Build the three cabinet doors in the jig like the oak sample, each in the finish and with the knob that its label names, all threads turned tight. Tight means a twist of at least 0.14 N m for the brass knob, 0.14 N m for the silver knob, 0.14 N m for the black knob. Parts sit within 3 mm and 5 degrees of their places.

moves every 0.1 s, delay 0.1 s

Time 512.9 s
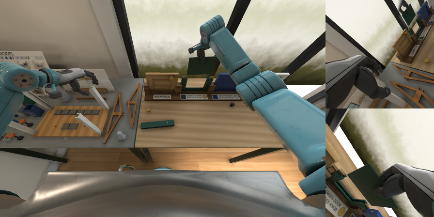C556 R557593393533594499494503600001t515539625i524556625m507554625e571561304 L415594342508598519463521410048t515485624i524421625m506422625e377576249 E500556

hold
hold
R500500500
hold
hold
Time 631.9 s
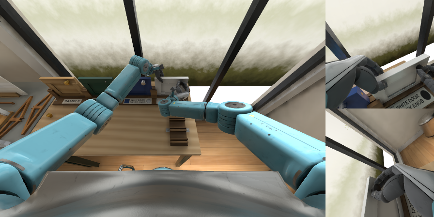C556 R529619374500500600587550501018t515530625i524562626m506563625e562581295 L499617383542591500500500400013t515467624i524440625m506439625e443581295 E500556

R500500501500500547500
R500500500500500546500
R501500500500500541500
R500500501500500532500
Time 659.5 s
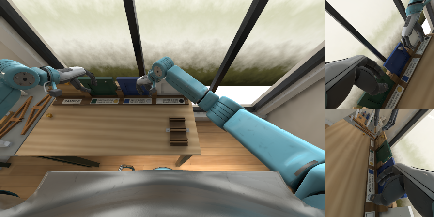C556 R477616353500600500414500550038t515520624i524573626m506574625e552578296 L415593344508598519463521409025t515473625i524434626m506434625e373569249 E500556

B499513500
B498520500
L499501500 B498527500
B497534500
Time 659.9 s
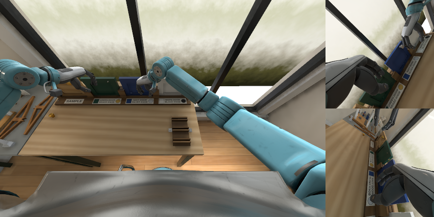C556 R477616353500600500414500550038t515520624i524573626m506574625e552578296 L415593344507598519463521409025t515473625i524434626m506434625e373569249 E500556

B497540500
B497545500
B496550501
B495555501
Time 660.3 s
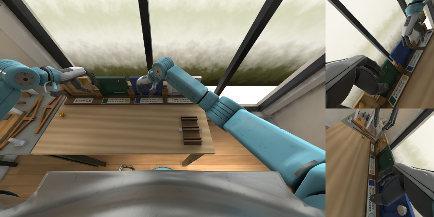C556 R477616353500600500414500550038t515520624i524573626m506574625e552578296 L415594344507598519463521409025t515473625i524434626m506434625e373569250 E500556

B495559500
B496562500
B495565500
B495568500
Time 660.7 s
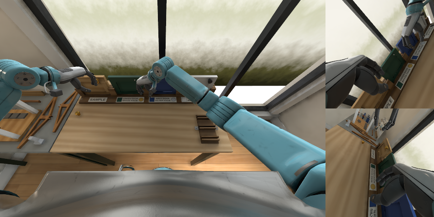C556 R477616353500600500414500550038t515520624i524573626m506574625e552578296 L415594344507598519463521409025t515473625i524434626m506434625e373569250 E500556

B495569500
B495570501
B494571501
B494570500
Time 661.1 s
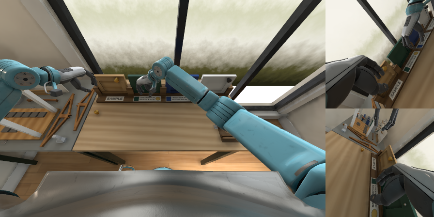C556 R477616353500600500414500550038t515520624i524573626m506574625e552578296 L415594344507598519463521409025t515473625i524434626m506434625e373569250 E500556

B495569500
B495567500
B495565500
B495562500
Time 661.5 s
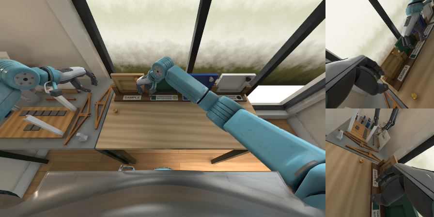C556 R477616353500600500414500550038t515520624i524573626m506574625e552578296 L415594344508598519463521409025t515473625i524434626m506434625e373569249 E500556

B495558501
B496554501
B496549500
B497544500
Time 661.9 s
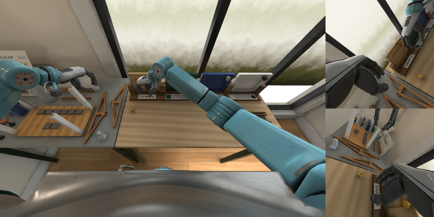C556 R477616353500600500414500550038t515520624i524573626m506574625e552578296 L415594344508598519463521409025t515473625i524434626m506434625e373569250 E500556

B497538500
B498532500
B498526500
B498519500
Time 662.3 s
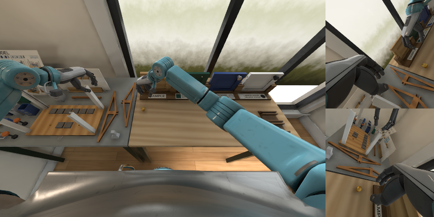C556 R477616353501600500414500550038t515520624i524573626m506574625e552578296 L415594344508598519463521409025t515473625i524434626m506434625e374569250 E500556

B499512500
hold
hold
hold
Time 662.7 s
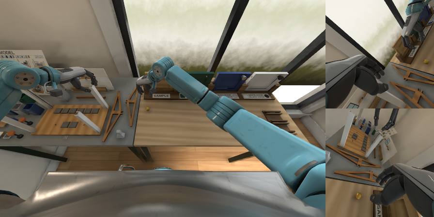C556 R477616353501600500414500550038t515520624i524573626m506574625e553578296 L415594344508598519463521409025t515473625i524434626m506434625e374569250 E500556

hold
hold
hold
hold
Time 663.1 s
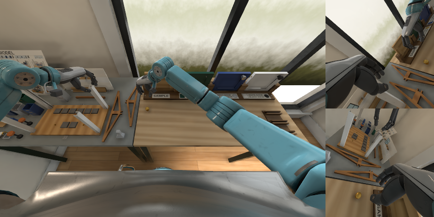C556 R477616353500600500414500550038t515520624i524573626m506574625e552578296 L415594344508598519463521409025t515473625i524434626m506434625e373569250 E500556

R500506500e502499501
R498515500e502498501
R497527501e500501499
R497536500e498502499
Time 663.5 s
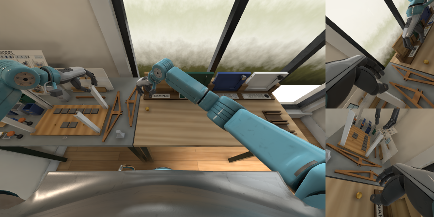C556 R476619353500600500413500550038t515520624i524573626m506574625e553578297 L415594344507598519463521409025t515473625i524434626m506434625e373569250 E500556

R496541500e496501499
R496539501e493499499
R497530501e492498500
R499520500e495497500
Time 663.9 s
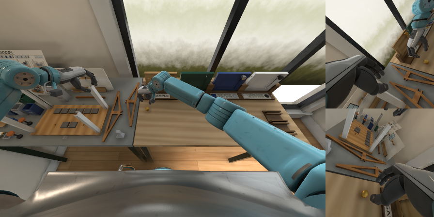C556 R475635353500600500413500550038t515520624i524573626m506574625e550578296 L415594344507598519463521409025t515473625i524434626m506434625e373569249 E500556

R500510500e498498500
hold
hold
hold
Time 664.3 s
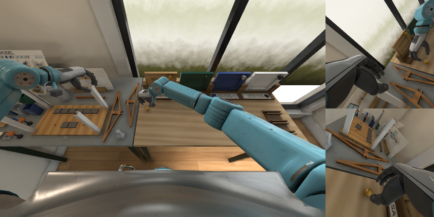C556 R474641353500600500414500550038t515520624i524573626m506574625e549578296 L415594344507598519463521409025t515473625i524434626m506434625e373569249 E500556

hold
R499504500
R499510500e496500499
R499517499e494499499
R500521500e491499498
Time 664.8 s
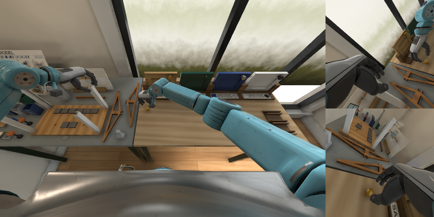C556 R474643353500600500414500550038t515520624i524573626m506574625e548578296 L415594344508598519463521409025t515473625i524434626m506434625e373569250 E500556

R500521500500500501500e489500497
R500518500t501503500i500495500m500497500
R500513500t501506500i500493500m500495500
R500508500m500495500
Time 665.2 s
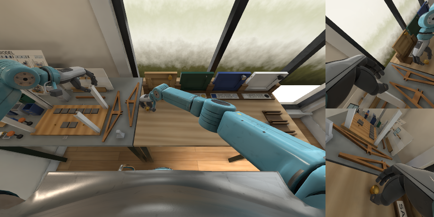C556 R474652353499600500414500550035t515521624i524571626m506572625e544578295 L415594344507598519463521409025t515473625i524434626m506434625e373569249 E500556

Rt500505500i500493500m500495500
R500501500t500504500i500493500m500495500
Rt500504500i500493500m500495500
Rt500501500m500495500
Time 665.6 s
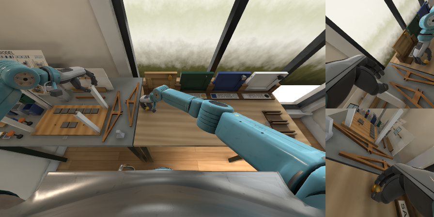C556 R474653353499600500414499550023t515527625i524563626m506566625e542578294 L415594344507598519463521409025t515473625i524434626m506434625e373569249 E500556

Rt500499500i500499499m500495500
Rm500495500
Rt500505499i499495499m500499499
Rt501511498i499493499m500499499
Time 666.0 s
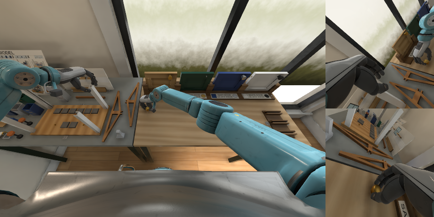C556 R474653353499600500414499550022t515525625i524562625m506561626e542578294 L415594344507598519463521409025t515473625i524434626m506434625e373569249 E500556

Rt500509498i499494499m500500499
Rt501509498m500498499
hold
R500500500
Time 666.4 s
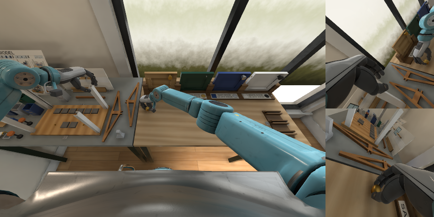C556 R474653353499600500414499550019t514527624i524560626m506563625e542578294 L415594344508598519463521409025t515473625i524434626m506434625e373569249 E500556

R500495500
R500489500i499494498
R500481501t502509498m500497499e515489510
R500476500
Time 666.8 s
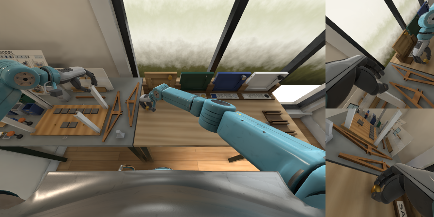C556 R474650353499600500414500550019t514527624i524560626m506563625e544578295 L415594344508598519463521409025t515473625i524434626m506434625e373569249 E500556

R500478499
R500485499t502510498
R500492500
Ri498493498
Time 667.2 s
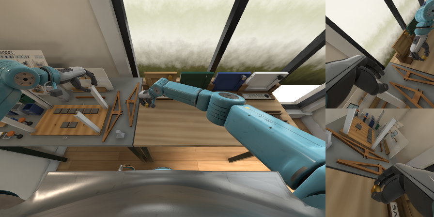C556 R474642353499600500414499550019t515527624i525560626m507563625e549574299 L415594344508598519463521409025t515473625i524434626m506434625e373569249 E500556

hold
hold
hold
R501498500504497497500t503511498
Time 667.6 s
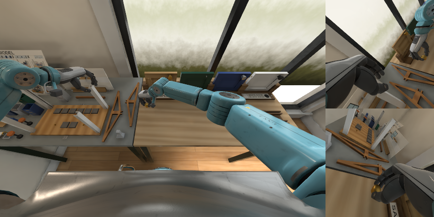C556 R474642353499600500414499550019t515527625i524561626m507563625e550573299 L415594344507598519463521409025t515473625i524434626m506434625e373569249 E500556

R503495500508493493500m500496499
R505491499514488487500
R507489499520483482500
R509487498523479479500
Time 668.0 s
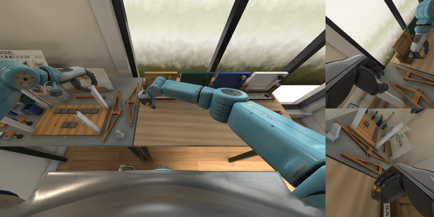C556 R476639353512598516408505539019t516527625i524561626m507562626e551571300 L415594344508598519463521409025t515473625i524434626m506434625e373569249 E500556

R510487498524478478500
R511487498525478478500e505482508
R511488498525478478500
R512488498524478477500
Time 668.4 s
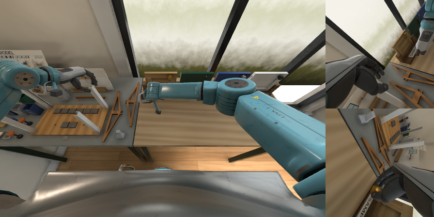C556 R481633354529578556404526514019t516527625i524561626m507562626e554565303 L415594344508598519463521409025t515473625i524434626m506434625e373569249 E500556

R513489499523479477500
R515490501519480475500t501510497
R518492502514482472500
R521493503507484468500
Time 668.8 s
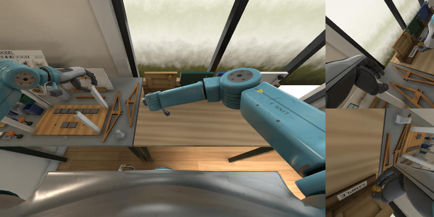C556 R487627355529545584417556498019t516527625i524561626m507562626e555559306 L415594344508598519463521409025t515473625i524434626m506434625e373569249 E500556

R525494504501487464500e491490502
R526495505498490462500e493506498
R526496504497491461500e494516495
R526495504497490461500e493519494
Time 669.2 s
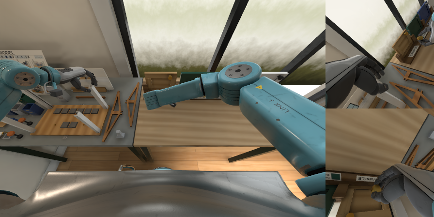C556 R498624357532527591458590488019t515527624i524561626m507562626e553555306 L415594344507598519463521409025t515473625i524434626m506434625e373569249 E500556

R527495504497490461500e494521493
R527496505497490461500e495522492
R527496505498490461500e496523491
R528495505498490461500e498522491
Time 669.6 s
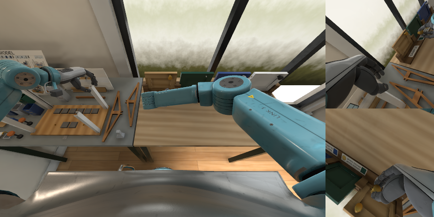C556 R509622359529514595515597481019t515527624i524561626m507562626e551563304 L415594344508598519463521409025t515473625i524434626m506434625e373569249 E500556

R528495505498490461500e502522491
R528495505498490461500e505521491
R528495504498490461500e507513494
R528494504498490461500
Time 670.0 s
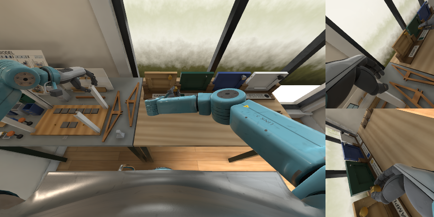C556 R521619361520503598567572484019t515527624i524561626m507562626e552572300 L415594344508598519463521409025t515473625i524434626m506434625e373569249 E500556

R529494505498490461500
R528494506498491463500
R525495505498491466500
R520496504498494474500e515501501
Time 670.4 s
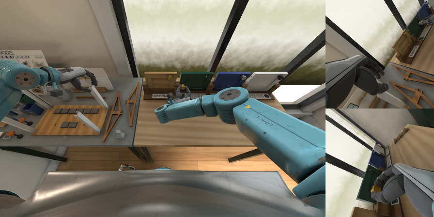C556 R532617364506499600597525495019t515527624i524561626m507562626e556572300 L415594344507598519463521409025t515473625i524434626m506434625e373569249 E500556

R513498502498496483500e514505498
R506499500499498492500e508504498
R501499500e502501499
R500500500501500500500
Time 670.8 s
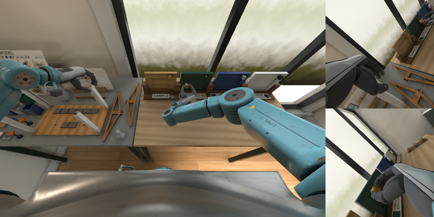C556 R536616364500501600600504500019t515527624i524561626m507562626e561573300 L415594344507598519463521409025t515473625i524434626m506434625e373569249 E500556

hold
hold
hold
B500499500
B503492500
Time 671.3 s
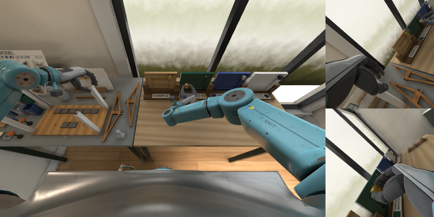C556 R536616364500500600600504500019t515527624i524561626m507562626e561573300 L415594344508598519463521409025t515473625i524434626m506434625e373569249 E500556

B507479500
B512464500
B515453499
B517449499
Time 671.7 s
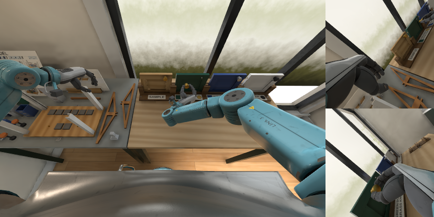C556 R536615364500500600600504500019t515527624i524561626m507562626e558573299 L416594344508598519463521409025t515473625i524434626m506434625e371569249 E500556

B517450499
B515455500
B511465500
B506479500
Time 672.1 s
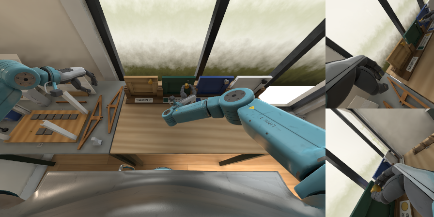C556 R536616364500500600600504500019t515527624i524561626m507562626e558573299 L415594344507598519463520409025t515473625i524434626m506434625e371569249 E500556

hold
hold
hold
hold
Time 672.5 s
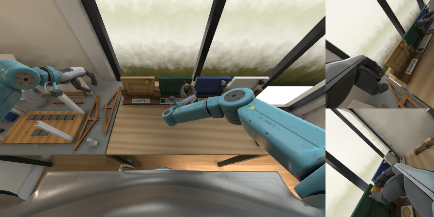C556 R536615364500500600600504500019t515527624i524561626m507562626e562573300 L416594344508598519463521409025t515473625i524434626m506434625e374569250 E500556

hold
hold
hold
R499503502 L508500504499499499500t500503500i500497500m500496500
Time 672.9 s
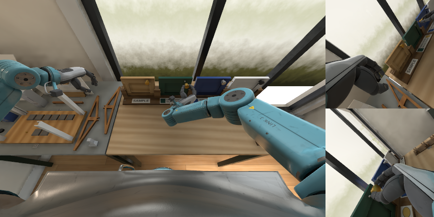C556 R536616364500500600600504500019t515527624i524561626m507562626e561573300 L415594344508598519463521409025t515473625i524434626m506434625e373569250 E500556

R499507505e496508496 L518501509499498498500t500504500i500495500m500495500
R499508510e495511494 L532503516497497496500
R499507514e493509495 L544503521496495494500
R499504513 L553503525496494493500
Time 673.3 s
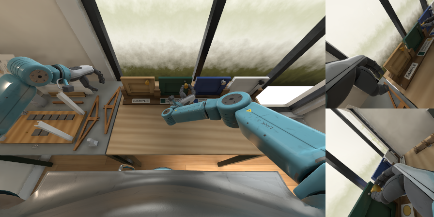C556 R536618367500500600600504500019t515527624i524561626m507562626e559576299 L425595349511598516467519408033t515477625i524429626m507429625e378574256 E500556

R499501509 L556505526496494493500
R500500505 L557505526495494493500
L557506525495494493500
R500500501 L557507525495494493500
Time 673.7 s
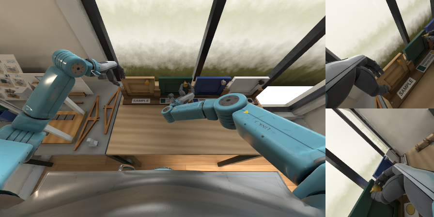C556 R536619371500500600600504500019t515527624i524561626m507562626e557577298 L449597359520597511477515404034t515477625i524429626m507429625e394582274 E500556

L556508525495494493500
L556507525495494493500
L556507525496494493500
L557507525496494492500
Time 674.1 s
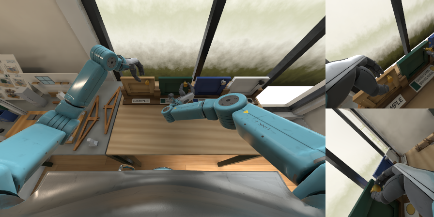C556 R536619371500500600600504500019t515527624i524561626m507562626e557576298 L473600370529596505487509401034t515477625i524429626m507429625e414584287 E500556

L556508525495494492500
L553509525496494493500
L548510522496494494500
L536512516497496495500
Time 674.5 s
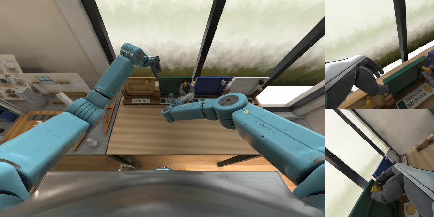C556 R536619371500500600600504500019t515527624i524561626m507562626e557576298 L497603380538592501496503400034t515477625i524429626m507429625e436580296 E500556

L523514511499497497500
L509514506500498498500
L502510502
hold
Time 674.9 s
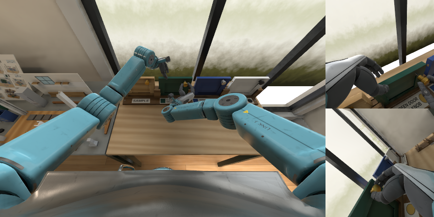C556 R536619371500500600600504500019t515527624i524561626m507562626e557576298 L506608384542591500500500400034t515477625i524429626m507429625e447576298 E500556

hold
hold
L499505500
L499510500
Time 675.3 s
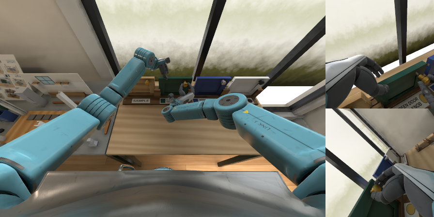C556 R536619371500500600600504500019t515527624i524561626m507562626e557576298 L506609384542591500500500400034t515477625i524429626m507429625e447577298 E500556

L499515500
L499516500t500495500i500503500m500502500e498501500
L499514500499500500500t500493500i500506500m500505500e497500500
L499509500e499500500
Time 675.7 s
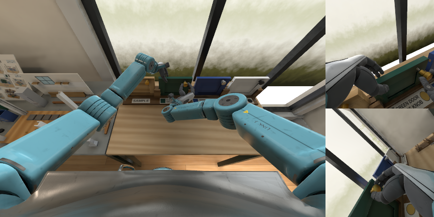C556 R536619371500500600600504500019t515527624i524561626m507562626e557577298 L505615384542591500500500400031t515475625i524430626m506430625e447578297 E500556

Lt500494500i500506500m500505500
L501501500t500495500i500506500m500505500
Lt500496500i500506500m500505500
Li500506500m500505500
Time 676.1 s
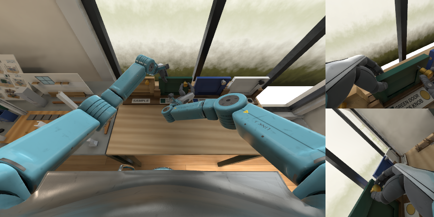C556 R536619371500500600600504500019t515527624i524561626m507562626e557576298 L505616384542591499500499400018t515469625i524437626m506436625e447578297 E500556

Lt500500499i500501499m500505500
Lt501492498i499504499m500502499
Lt502480494i498509497m499505497
Lt503471489i498514496m499510495
